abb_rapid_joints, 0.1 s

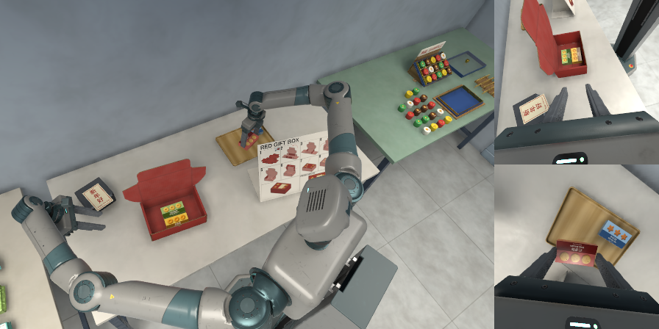R joints 96 62 -120 93 92 -64 28, 584 -480 122, 0 0 -100, 3 -100 0, 97. L joints 74 33 -64 46 106 -103 -103, 705 282 224, -28 -55 -79, -89 46 0, 46. Torso joints 786. Base. Camera 68 442 1438, 27 -50 -83, -77 -62 12
T_ROB_R: MoveAbsJ [95.7,61.5,-120.4,92.6,91.6,-64.5,28.3], vmax, fine, tool0;
T_ROB_R: g_MoveTo 96.5;
T_ROB_L: MoveAbsJ [73.9,33.0,-64.3,45.6,105.6,-102.5,-103.5], vmax, fine, tool0;
T_ROB_L: g_MoveTo 45.8;
Set_torso [786.4];
Set_base [0.0,0.0,0.0];

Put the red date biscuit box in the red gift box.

T_ROB_R: MoveAbsJ [94.2,54.4,-118.6,92.2,91.5,-64.6,28.8], vmax, fine, tool0;
T_ROB_R: g_MoveTo 96.0;
T_ROB_L: MoveAbsJ [73.8,33.0,-64.3,45.7,105.6,-102.5,-103.4], vmax, fine, tool0;
Set_base [-0.1,0.1,0.0];
